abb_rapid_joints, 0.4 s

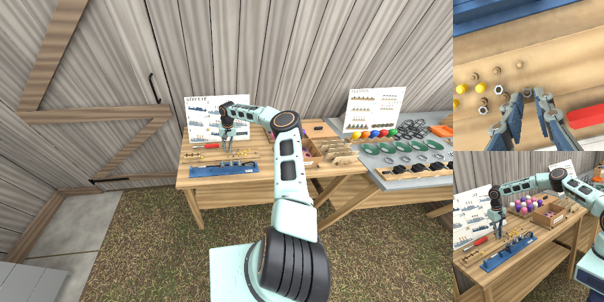R joints 24 80 64 63 -68 72 34, 669 43 39, 1 0 -100, 1 100 0, 19. Torso joints 439. Base. Camera 0 126 725, 68 -8 -73, -12 -99 0
MoveAbsJ [23.9,79.6,63.8,63.4,-68.2,71.8,34.3], vmax, fine, tool0;
g_MoveTo 19.0;
Set_torso [438.7];
Set_base [0.0,0.0,0.0];

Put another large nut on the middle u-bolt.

MoveAbsJ [23.8,79.7,63.6,63.3,-68.3,71.5,34.8], vmax, fine, tool0;
g_MoveTo 0.0;
